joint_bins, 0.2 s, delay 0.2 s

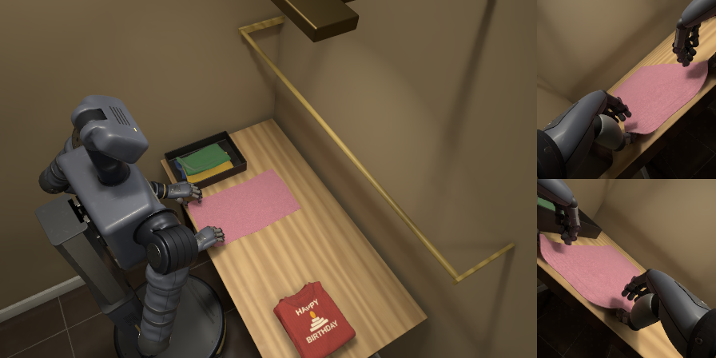R joints -28 13 -48 105 -78 -46 81, 288 -18 829, 44 4 -90, 89 8 44, 26, tips 15 26 124, 21 67 125, 4 68 125, -13 68 122, -28 70 110. L joints -37 29 -17 112 -5 -5 19, 321 171 830, 40 -18 -90, -82 37 -44, 26, tips 15 -26 124, 21 -68 125, 4 -68 125, -13 -68 122, -28 -71 110. Torso joints 837. Base. Camera -48 -697 2248, 39 44 -81, 78 -62 4

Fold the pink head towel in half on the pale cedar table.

124 130 127 131 125 127 130 104 128 127 128 128 129 128 128 128 128 128 128 128 128 128 128 122 129 131 130 127 131 128 104 128 129 128 128 127 128 128 128 128 128 127 128 128 127 128 128 128 128 128
